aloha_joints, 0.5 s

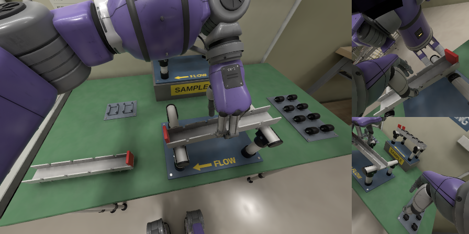R joints 94 136 -61 114 133 -63 -39, 249 -490 1097, 0 0 -100, 96 29 0, 28, tips 15 17 124, 15 76 126, 6 43 74, -10 40 66. L joints 124 -4 -85 83 133 -92 -94, 315 -149 1035, 0 -12 -99, 100 -3 0, 46, tips 16 -16 124, 24 -77 126, 6 -77 126, -10 -42 58. Torso joints 403. Base. Head -11 52. Camera 169 -15 1276, 60 -12 -79, -20 -98 0
[2.170, -0.073, -1.478, 1.445, 2.316, -1.599, -1.644, 0.48, 0.016, -0.016, 0.124, 0.024, -0.077, 0.126, 0.006, -0.077, 0.126, -0.010, -0.042, 0.058, 1.641, 2.382, -1.057, 1.996, 2.325, -1.100, -0.679, 0.29, 0.015, 0.017, 0.124, 0.015, 0.076, 0.126, 0.006, 0.043, 0.074, -0.010, 0.040, 0.066, 0.403, 0.000, 0.000, 0.000, -0.199, 0.913]

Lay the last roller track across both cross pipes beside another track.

[2.262, -0.076, -1.486, 1.413, 2.410, -1.613, -1.659, 0.47, 0.015, -0.016, 0.124, 0.024, -0.076, 0.126, 0.006, -0.077, 0.126, -0.010, -0.041, 0.066, 1.639, 2.380, -1.062, 1.998, 2.322, -1.095, -0.678, 0.29, 0.015, 0.018, 0.124, 0.015, 0.076, 0.126, 0.006, 0.043, 0.075, -0.010, 0.040, 0.066, 0.405, 0.000, 0.000, 0.000, -0.201, 0.913]
